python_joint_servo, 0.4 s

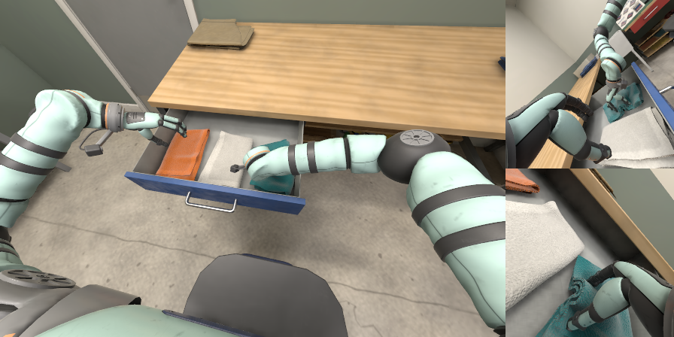R joints 92 17 -96 87 63 -88 133, 521 74 686, 2 1 -100, 100 0 2, 61, tips 12 3 106, 17 73 108, 4 81 106. L joints 10 70 14 113 134 -74 -27, 454 312 872, 15 -30 -94, -42 84 -34, 53, tips 13 -6 105, 18 -72 105, 4 -72 105. Torso joints 141. Base. Head 12 46. Camera 204 18 1231, 47 14 -87, 19 -98 -5
right.servo_j([1.614, 0.300, -1.670, 1.519, 1.093, -1.533, 2.322])
right.gripper.move(0.061)
right.move_thumb(0.012, 0.003, 0.106)
right.move_index(0.017, 0.073, 0.108)
right.move_middle(0.004, 0.081, 0.106)
left.servo_j([0.182, 1.227, 0.237, 1.975, 2.342, -1.293, -0.466])
left.gripper.move(0.053)
left.move_thumb(0.013, -0.006, 0.105)
left.move_index(0.018, -0.072, 0.105)
left.move_middle(0.004, -0.072, 0.105)
torso.move(0.141)
base.move(0.000, 0.000, 0.000)
head.move(0.201, 0.800)

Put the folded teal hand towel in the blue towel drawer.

right.servo_j([1.653, 0.324, -1.658, 1.557, 1.157, -1.549, 2.317])
right.gripper.move(0.070)
right.move_thumb(0.013, -0.002, 0.105)
right.move_index(0.018, 0.081, 0.106)
right.move_middle(0.004, 0.083, 0.106)
left.servo_j([0.178, 1.228, 0.241, 1.979, 2.341, -1.292, -0.465])
